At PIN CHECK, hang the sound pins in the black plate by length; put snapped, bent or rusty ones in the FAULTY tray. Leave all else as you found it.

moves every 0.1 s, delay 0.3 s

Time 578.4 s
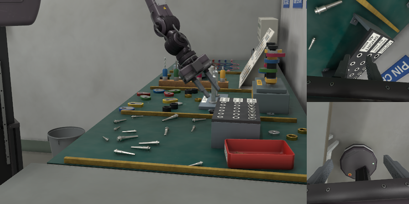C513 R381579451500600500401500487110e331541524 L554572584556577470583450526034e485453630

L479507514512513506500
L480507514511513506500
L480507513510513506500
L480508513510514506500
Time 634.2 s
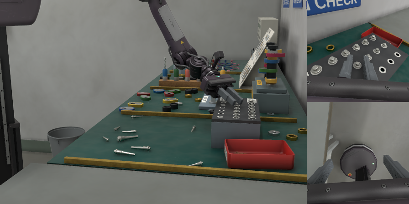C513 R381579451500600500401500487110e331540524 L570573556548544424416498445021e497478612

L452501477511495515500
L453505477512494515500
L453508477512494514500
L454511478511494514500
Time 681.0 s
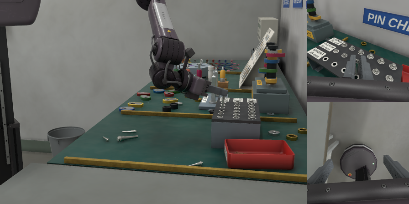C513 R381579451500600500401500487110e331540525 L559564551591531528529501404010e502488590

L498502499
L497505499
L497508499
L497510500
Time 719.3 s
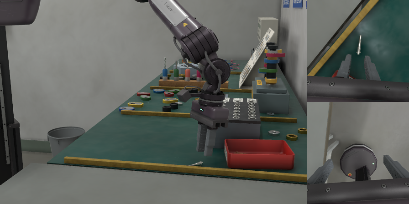C513 R381579451500600500401500487110e331540525 L536593495489599496461500592028e495480543

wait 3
L497498501
hold
hold
L498499501
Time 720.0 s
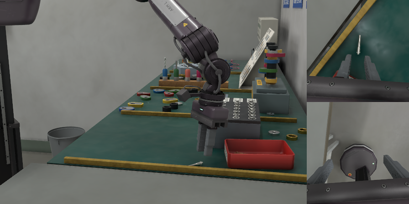C513 R381579451500600500401500487110e331540525 L536592495489599495462500592028e495480544

hold
L498502501
L498507501
L497512502
L497513501
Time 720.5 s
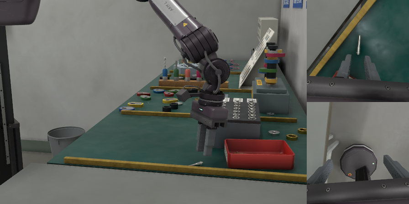C513 R381579451500600500401500487110e331540525 L536593495489599495462500592028e495480544

L498511501
L497507501
L498503501
L498500501
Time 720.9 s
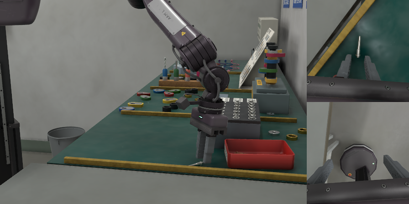C513 R381579451500600500401500487110e331540525 L535599495489599495462500592028e492486542

hold
hold
L498498501500499500472
hold
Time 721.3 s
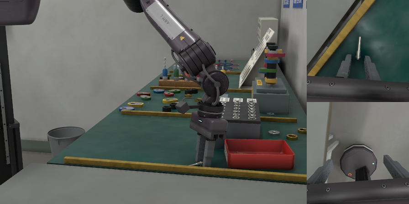C513 R381579451500600500401500487110e331540525 L535600495489599495462500592028e492487541

hold
hold
hold
hold
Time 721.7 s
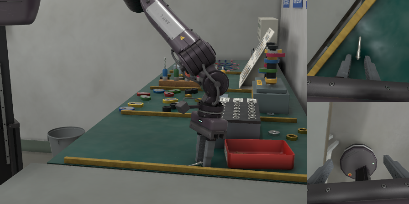C513 R381579451500600500401500487110e331540525 L535600495489599495461500592018e492487541

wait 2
L499493502503500496500
L500487505505499491500
L502480511507498488500
L504475518508498487500
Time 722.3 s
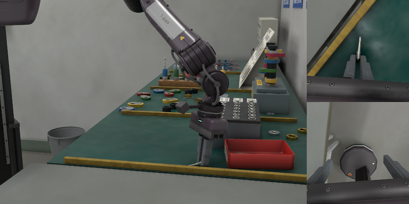C513 R381579451500600500401500487110e331540525 L535600495489599496461500592010e492486541

L507472527508498487500e513476516
L509471534508499487500e514479521
L511472537508499487500e512484523
L512474538508498487500e509487522
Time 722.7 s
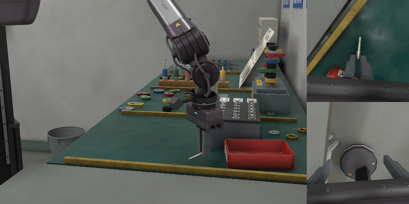C513 R381579450500600500401500487110e331540525 L537593499505600505459498591010e496476544

L512477540508498487500e508493523
L512479540508498486500e507499527
L513479541508498486500e505498523
L513480541508498486500e504496518
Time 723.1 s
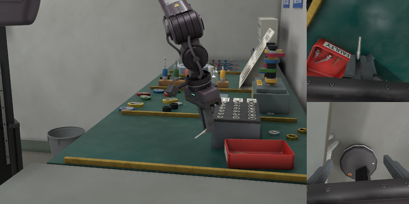C513 R381579451500600500401500487110e331540525 L542581514525596516456496590010e502467556

L513481541508499486500e502495516
L512483543508499486500e503497515
L513484542507498486500e503503519
L513485542507498486500e502506520
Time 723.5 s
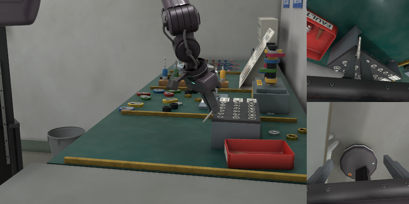C513 R381579451500600500401500487110e331540525 L549572532543586528453495588010e505465568

L513486543507499486500
L513488544507499485500e501506518
L513490543507499485500e500509517
L513492543507499486500e498511517
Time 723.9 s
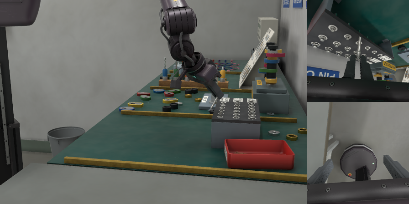C513 R381579451500600500401500487110e331541525 L555565551559571538450496586010e506465578

L512496538507499486500e498514509
L509501531507499486500e499518499
L505505520506499487500
L502507510505500489500
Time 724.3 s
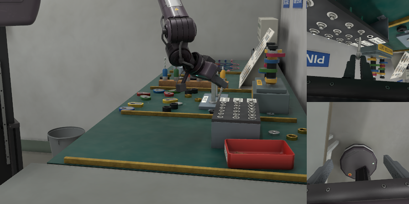C513 R381579451500600500401500487110e331540525 L562561572573550546448498585010e505470588

L499505503503500494500
hold
hold
hold
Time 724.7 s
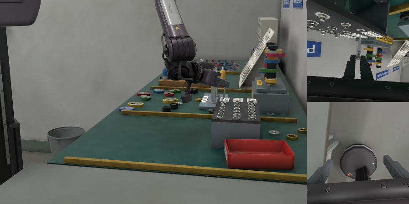C513 R381579451500600500401500487110e331541524 L565563580580533550447501585010e505476583

hold
L499502500
L498506499e499507499
L497509499e498510498
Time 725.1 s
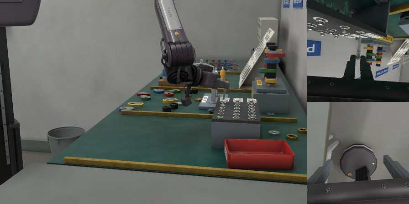C513 R381579451500600500401500487110e331541525 L565564580581532550447501585010e505477582

L497511500e498510495
L497511499
L496511499
L497511500
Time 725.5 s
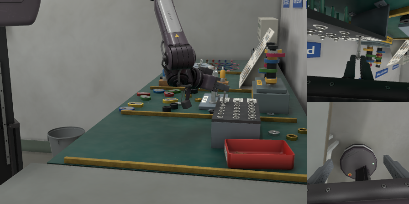C513 R381579450500600500401500487110e331540524 L565567580580532550447500585010e505479582

L497511500
L497508500
L497505500500500500510
L498502501500500500508
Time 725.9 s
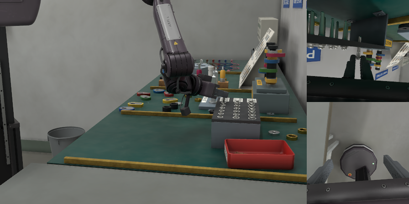C513 R381579451500600500401500487110e331540525 L564572579580532550447501585010e504483579

hold
hold
hold
hold
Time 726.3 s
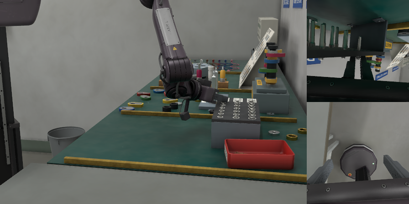C513 R381579451500600500401500487110e331540525 L564575579581532550447501585017e503485577

hold
hold
hold
L498494500
L498488500
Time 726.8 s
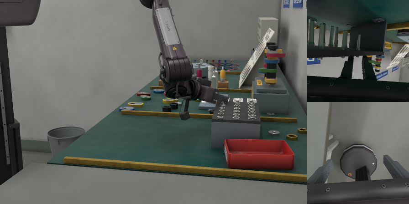C513 R381579451500600500401500487110e331540524 L564575579581532550447501585018e504485577

L498482500
L498479500500500500540
L499477501500500500540
L499478500500500500540
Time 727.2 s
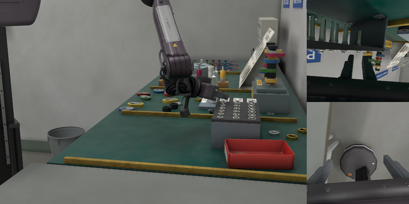C513 R381579451500600500401500487110e331540524 L564572579581532550447501585018e504483579

L498481499500500500540e503482490
L498482500500500499540e504476478
L500480500501500499540e502479484
L500483501501499500540e502485495
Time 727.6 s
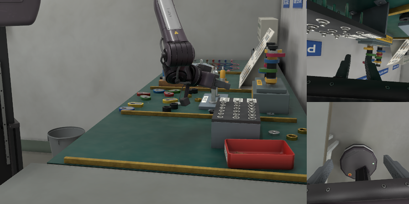C513 R381579451500600500401500487110e331541524 L563562579580533550447501585045e505475582

L500488502500500500540e499491499
L499495503500500500540
L499498502500500500530
hold
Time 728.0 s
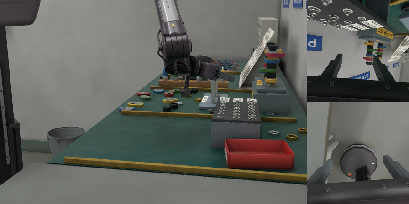C513 R381579450500600500401500487110e331540525 L564556579581532550447500585080e506468579

L498499499
hold
hold
hold
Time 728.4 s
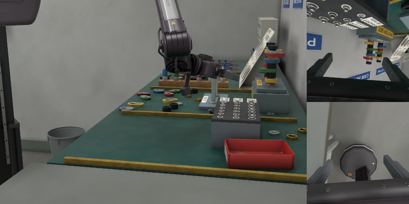C513 R381579451500600500401500487110e331540525 L564555579581532550447500585110e506468579

hold
hold
hold
hold
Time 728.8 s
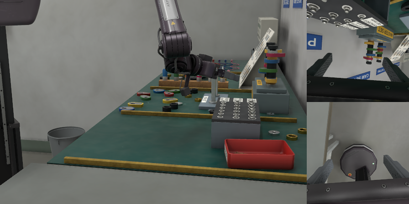C513 R381579451500600500401500487110e331540525 L564555579581532550447500585110e506468579

hold
hold
hold
hold
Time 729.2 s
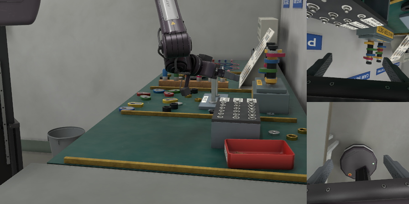C513 R381579451500600500401500487110e331540525 L564556579581532550447500585110e506468579

done
